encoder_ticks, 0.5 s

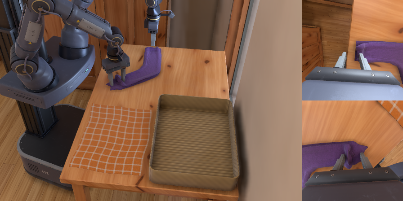R joints -32 34 -6 105 -19 51 76, 410 -46 821, 0 0 -100, -59 -80 0, 48. L joints 5 21 -4 101 -20 56 21, 445 297 842, 1 -3 -100, 31 -95 3, 40. Torso joints 392. Base. Camera 980 -1068 1742, -27 69 -67, 93 38 1
1684,2438,1980,3247,1836,2629,2916,48,2101,2285,2003,3202,1815,2684,2288,40,392,0,0,2048

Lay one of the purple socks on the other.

1691,2441,1979,3264,1834,2594,2914,39,2116,2252,2001,3186,1825,2727,2253,43,392,0,0,2048
